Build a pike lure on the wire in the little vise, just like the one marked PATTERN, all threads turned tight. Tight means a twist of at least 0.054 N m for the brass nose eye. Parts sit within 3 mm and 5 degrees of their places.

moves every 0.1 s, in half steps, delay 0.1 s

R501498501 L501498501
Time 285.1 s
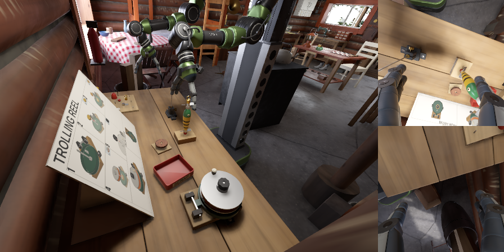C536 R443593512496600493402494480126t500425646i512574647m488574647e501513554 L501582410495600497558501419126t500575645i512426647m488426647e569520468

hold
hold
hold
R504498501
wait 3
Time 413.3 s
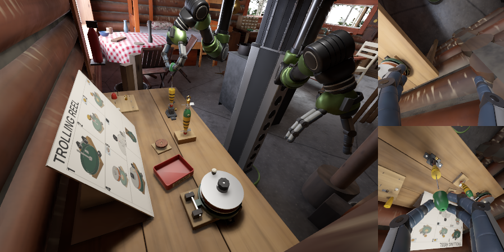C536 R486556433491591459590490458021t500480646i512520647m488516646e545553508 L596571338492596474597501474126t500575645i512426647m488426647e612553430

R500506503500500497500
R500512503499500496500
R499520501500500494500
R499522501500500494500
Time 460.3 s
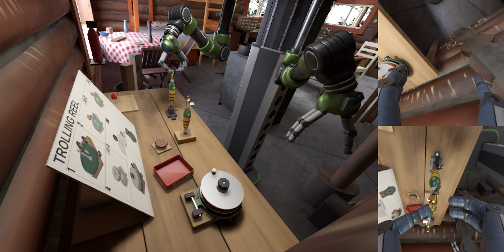C536 R489565435524593471578500562028t500476630i512521631m488521631e547554512 L596571338492596474597501474126t500575645i512426647m488426647e613553430

R514500523t500503499
R489498494
R476498464
R492498443
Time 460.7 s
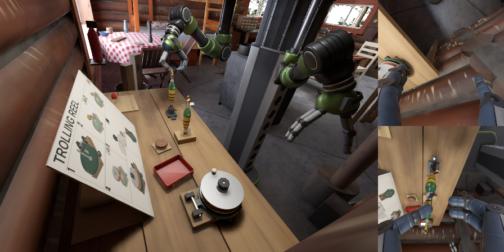C536 R489565438524593471578500562026t500478629i512521631m488521631e547554513 L596570338492596474597501474126t500575645i512426647m488426647e613553430

R512500446
R517500466t500499500
hold
hold
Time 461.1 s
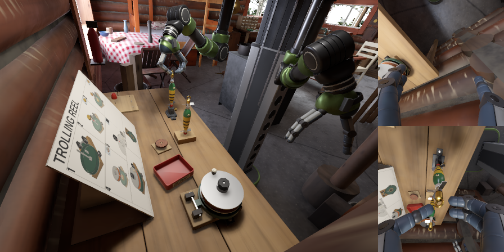C536 R489565430524593471578499562026t500478629i512521631m488521631e545554510 L596571338492596474597501474126t500575645i512426647m488426647e612553430

hold
hold
R513500513
R520500523
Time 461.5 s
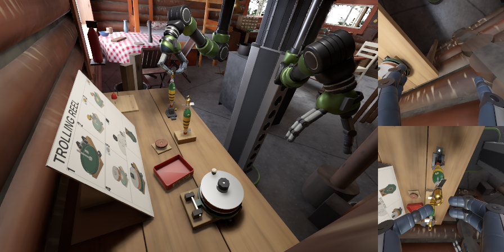C536 R490565430524593471578499562026t500478629i512521631m488521631e545554511 L596571338492596474597501474126t500575645i512426647m488426647e612553430

R508498528
R487498527
R479498530
R484500535
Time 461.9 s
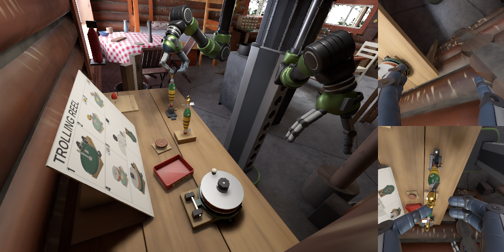C536 R491565433524593471578500562027t500477630i512521631m488521631e547554513 L596571338492596474597501474126t500575645i512426647m488426647e612553430

R505500537t500502500
R518500533
R503498509t500503499
R477498480
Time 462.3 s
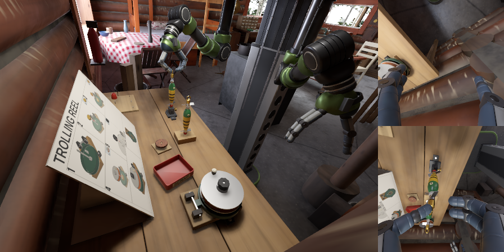C536 R490565439524593471578500562028t500476630i512521631m488521631e550554515 L596571338492596474596501474126t500575645i512426647m488426647e612553430

R482498453t500503499
R505500445t500501500
R528500466t500499500
R534500500
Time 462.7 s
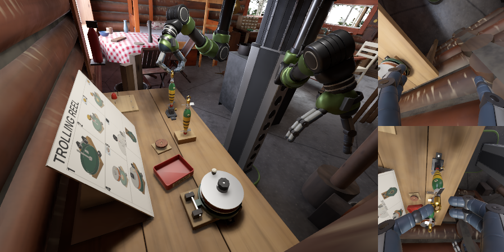C536 R488565433524593471578499562025t500479629i512521631m488521631e545554511 L596571338492596474597501474126t500575645i512426647m488426647e613553430

R514498520
R489498525499500501500
R477500528
R484500535t500501500
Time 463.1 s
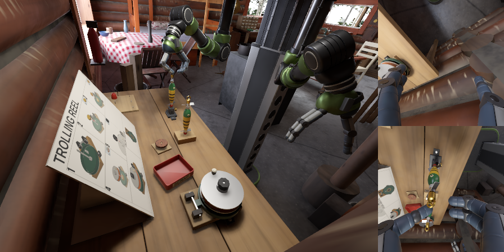C536 R491565434523593471578500562027t500477630i512521631m488521631e547554512 L596571338492596474597501474126t500575645i512426647m488426647e613553430

R504500538
R520500534t500502500
R503500509t500503499
R477498480
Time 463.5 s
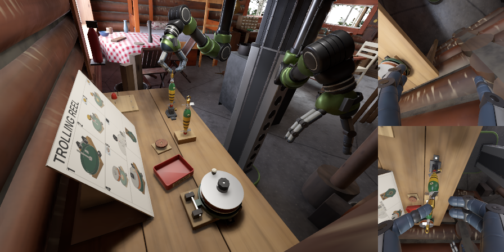C536 R490565439523593470578500562028t500476630i512521631m488521631e550554515 L596571338492596474596501474126t500575645i512426647m488426647e612553430

R481498452t500503499
R503500443t500501500
R528500466t500499500
R534500500
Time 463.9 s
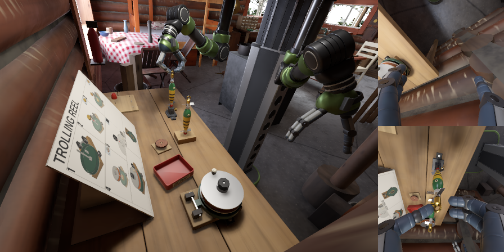C536 R489565432524593471578500562025t500479629i512521631m488521631e546554511 L596571338492596474597501474126t500575645i512426647m488426647e612553430

R514498520
R489498525
R479498530
R484500535
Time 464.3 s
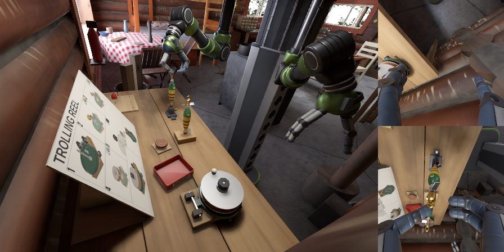C536 R490565434523593471578500562027t500477630i512521631m488521631e547554513 L596571338492596474597501474126t500575645i512426647m488426647e613553430

R505500537
R520500534t500502499
R503498509t500503499
R477498480
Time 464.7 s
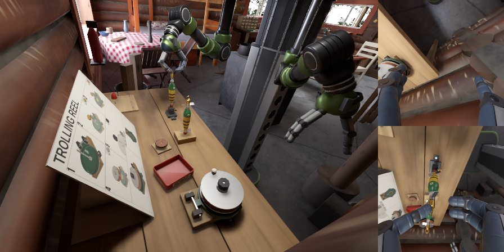C536 R490565438523593471578500562028t500476630i512521631m488521631e550554515 L596571338492596474597501474126t500575645i512426647m488426647e612553430

R482498453
R505500445
R528500466t500499500
R534500500
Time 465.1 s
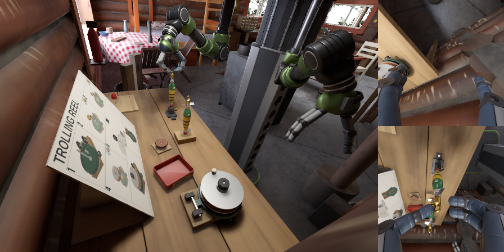C536 R488565433524593471578500562025t500479629i512521631m488521631e546554511 L596571338492596474597501474126t500575645i512426647m488426647e613553430

R513498521
R489498525
R477498528
R483500534
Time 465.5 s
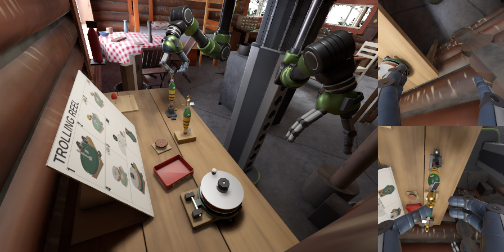C536 R491565433523593471578500562027t500477630i512521631m488521631e548554513 L596571338492596474597501474126t500575645i512426647m488426647e613553430

R504500538t500502500
R520500534
R503498509t500503500
R477498480
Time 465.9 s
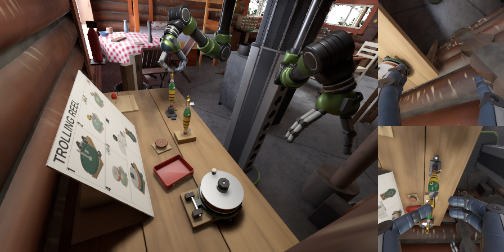C536 R490565439523593470578500562028t500476630i512521631m488521631e550554515 L596571338492596474596501474126t500575645i512426647m488426647e612553430

R482498453t500503499
R505500445t500500499
R528500466t500499500
R535500499
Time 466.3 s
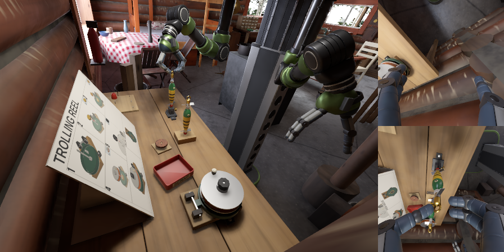C536 R489565432524593471578500562025t500479629i512521631m488521631e546554511 L596571338492596474597501474126t500575645i512426647m488426647e612553430

R514498520
R489498525
R477498528
R483500534
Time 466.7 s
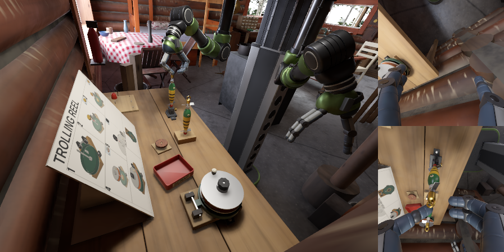C536 R491565434523593471578500562027t500477630i512521631m488521631e547554513 L596571338492596474597501474126t500575645i512426647m488426647e613553430

R504500538
R520500534t500502499
R503500509
R477498480t500503498
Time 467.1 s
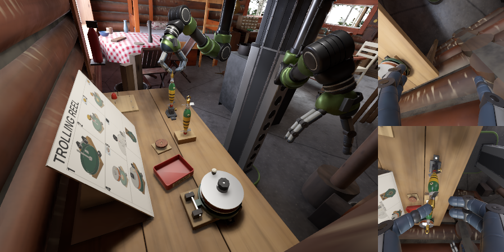C536 R490565438523593471578500562028t500476630i512521631m488521631e550554515 L596571338492596474596501474126t500575645i512426647m488426647e612553430

R482498453
R505500445t500501500
R528500466t500500501
R535500499t500499501
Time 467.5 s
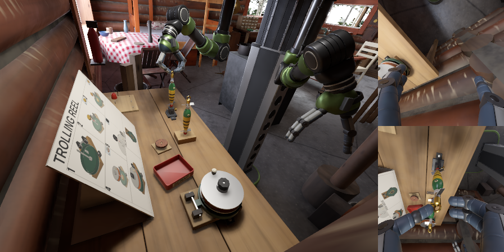C536 R488565433524593471578500562025t500479629i512521631m488521631e546554511 L596571338492596474597501474126t500575645i512426647m488426647e613553430

R520498517
R500498517
R483498514
R477500514
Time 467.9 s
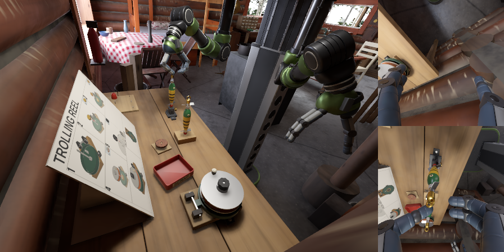C536 R492565433523593470578500562026t500478630i512521631m488521631e548554513 L596571338492596474597501474126t500575645i512426647m488426647e613553430

R480500520
R489500523
R496500521t500501499
R499500513
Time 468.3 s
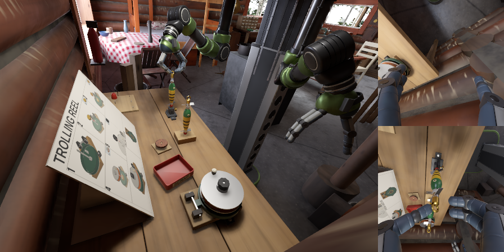C536 R488565436523593471578500562027t500477630i512521631m488521631e547554513 L596571338492596474597501474126t500575645i512426647m488426647e612553430

R494502497t500502499
R489504483
R489502483
hold
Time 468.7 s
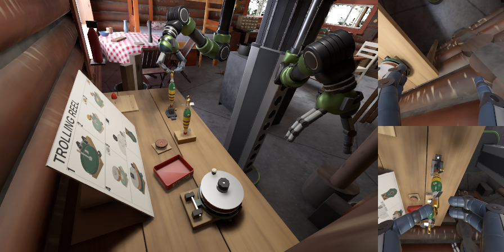C536 R487566436524593471578500562026t500478629i512521631m488521631e547554512 L596571338492596474597501474126t500575645i512426647m488426647e612553430

hold
hold
hold
R501500501t500499501
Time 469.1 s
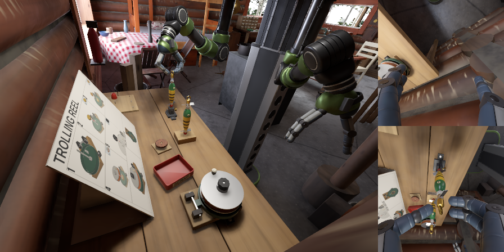C536 R486566434523593471578500562026t500478629i512521631m488521631e546554511 L596571338492596474597501474126t500575645i512426647m488426647e612553430

Rt500504501i500496500m500496500
Ri500495500m500495500
Rt500505500i500495500m500495500
Rt500506500i500495500m500495500
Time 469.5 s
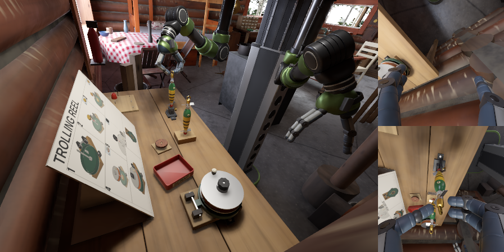C536 R486566434523593471578500562021t500481630i512519631m488518631e546554511 L596571338492596474597501474126t500575645i512426647m488426647e612553430

Rt500506500i500495500m500495500
Rt500505500i500495500m500495500
Rt500506500i500495500m500495500
Rt500501500i500495500m500495500
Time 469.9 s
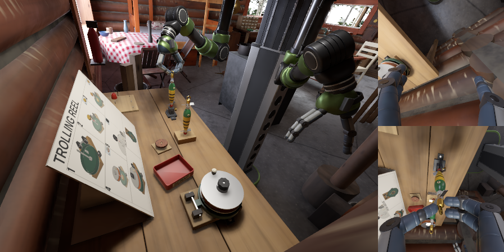C536 R486566434523593471578500562009t500487630i512513631m488513631e546554511 L596571338492596474597501474126t500575645i512426647m488426647e613553430

Rt500500499i500495500m500495500
Ri500495500m500495500
Rt500502499i500500499m500499499
Rt500505498i500499499m500498498
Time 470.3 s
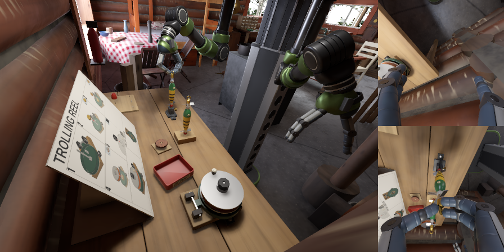C536 R486566434524593471578500562004t500487630i512507631m488508631e546554511 L596571338492596474597501474126t500575645i512426647m488426647e612553430

Rt500508496i500497498m500496497
Rt500509494i500495497m500494496
Rt500508495
Rt500506497m500494497
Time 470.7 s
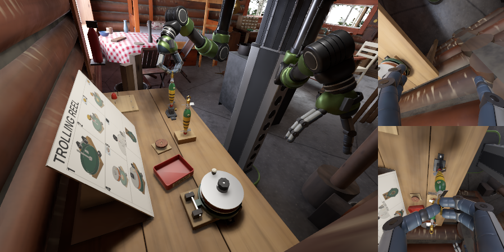C536 R486566434523593471578500562000t500491628i512505629m488507630e545554511 L596571338492596474597501474126t500575645i512426647m488426647e613553430

hold
Rm500494497
R503498503500502500500
R503498503500514500500t500505498
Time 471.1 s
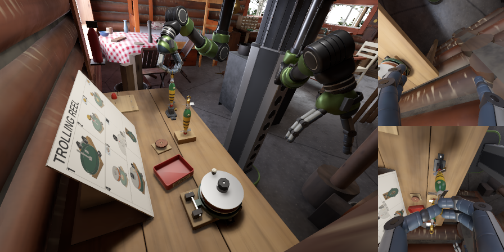C536 R486566434523593471578500562000t500493627i512503628m488506630e545554511 L596571338492596474597501474126t500575645i512426647m488426647e612553430

R504498504500528500500m500494496
R506498503500540500500i500498500
R506498503500544500500m500493496
R506498503500544500500
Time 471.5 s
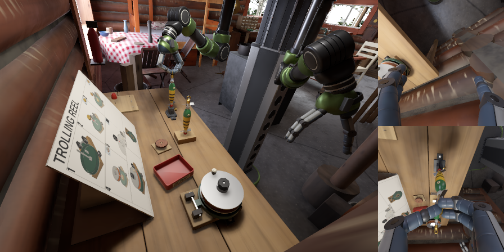C536 R486566434519593467587500549000t500493628i512503628m488507630e548554513 L596571338492596474597501474126t500575645i512426647m488426647e612553430

R506500503500544500500i500498499
R506500503500544500500m500492495
R506500503500544500500
R504500501500544500500
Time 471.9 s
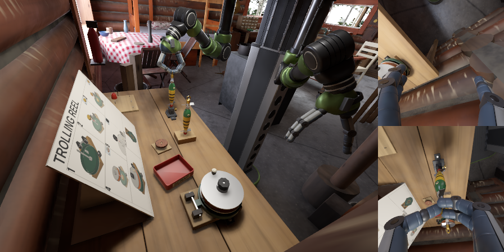C536 R486566434511593464596500529000t500492628i512502628m488507631e550554515 L596571338492596474597501474126t500575645i512426647m488426647e613553430

R504500501500542500500
R504500501500542500500
R504500501500542500500
R504500501500540500500
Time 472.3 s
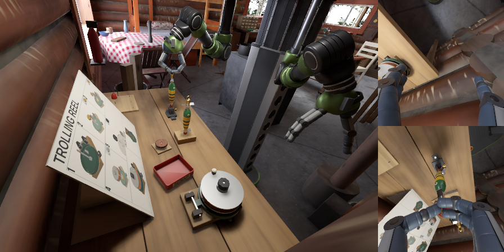C536 R486566434501593462600500502000t500492629i512502628m488507631e550554516 L596571338492596474597501474126t500575645i512426647m488426647e613553430

R504500501501538501500
R504500501501538501500
R504500501500536500500
R503500500500534500500
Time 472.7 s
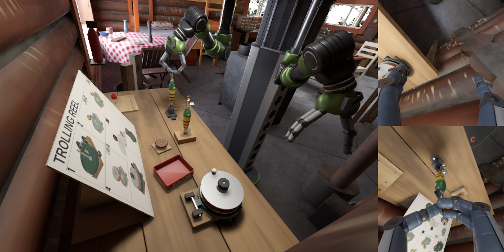C536 R487566434493593463598500483000t500491629i512502628m488508631e550554516 L596571338492596474597501474126t500575645i512426647m488426647e612553430

R503500500500530500500
R503500500500522500500
hold
Rt500507497m500488493
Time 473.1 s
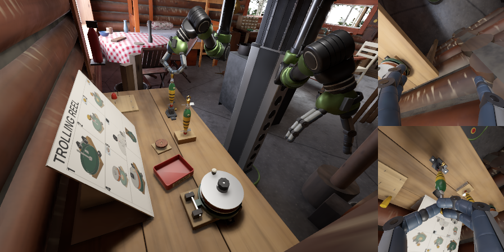C536 R487566434487593465594500466000t500491629i512502628m488509631e549554514 L596571338492596474597501474126t500575645i512426647m488426647e612553430

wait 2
Rt500504499m500494497
Rt500500499i500501500m500499500
R503500500t500499499i500502500m500501500
Rt500497499i500503500m500503500
Rt500497500i500505501m500504500
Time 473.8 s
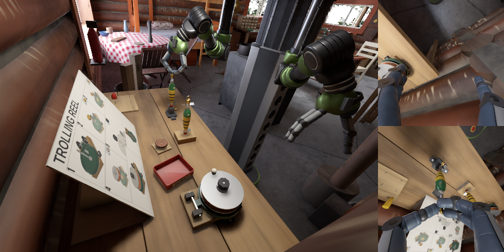C536 R487566434486593465593500464002t500488629i512503628m488511632e549554514 L596571338492596474597501474126t500575645i512426647m488426647e612553430

Rt500492500i500512501m500508499
Rt500490500i500514502m500508499
Rt500493500m500506499
Rt500498500i500507502m500503500
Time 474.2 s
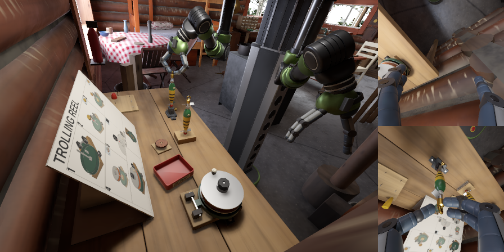C536 R487566434486593465593500464021t500479629i512515629m488518631e549554514 L596571338492596474597501474126t500575645i512426647m488426647e612553430

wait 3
Ri500501500
hold
hold
R500492503t500492500i500509500m500508500
R503482503t500491500m500509500
R507464501
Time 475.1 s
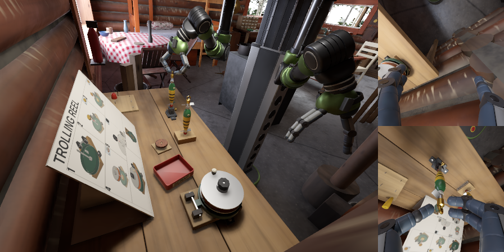C536 R487565434486593465593500464029t500477630i512522631m488522631e548554513 L596571338492596474597501474126t500575645i512426647m488426647e612553430

R517448503500498500500
R542440506500496500500
R569438508500494500500
R590444509500494500500
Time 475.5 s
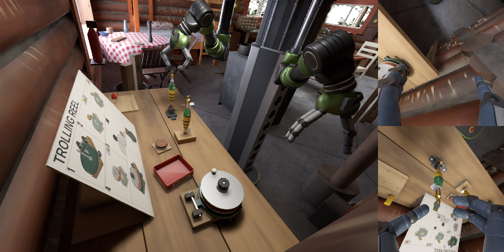C536 R491557434487593465594500465040t500471629i512528631m488528631e547554511 L596571338492596474597501474126t500575645i512426647m488426647e612553430

R595448511500494500500
R589454510501494499500
R575462508500494497500
R554472506
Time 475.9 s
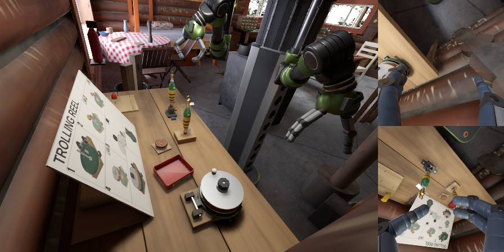C536 R506549436487593465595501468040t500471629i512528631m488528631e548554512 L596571338492596474597501474126t500575645i512426647m488426647e612553430

R535482504
R520490503500498500500
hold
hold
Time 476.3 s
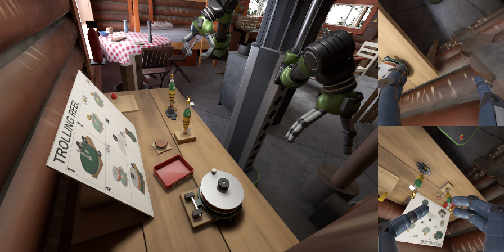C536 R511546436488593464595500469040t500471629i512528631m488528631e548554511 L596571338492596474597501474126t500575645i512426647m488426647e612553430

hold
hold
hold
hold
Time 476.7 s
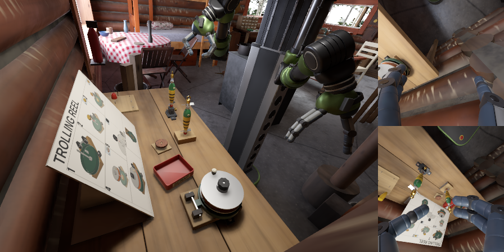C536 R512546436489593464595500470040t500471629i512528631m488528631e548554511 L596571338492596474597501474126t500575645i512426647m488426647e612553430

hold
hold
hold
hold
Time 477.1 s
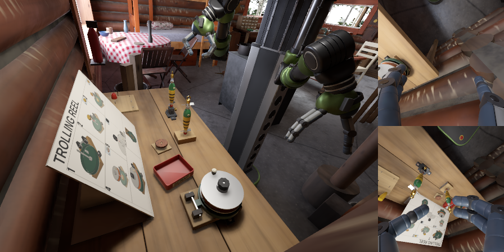C536 R512546436489593464595500470040t500471629i512528631m488528631e548554511 L596571338492596474597501474126t500575645i512426647m488426647e612553430

done
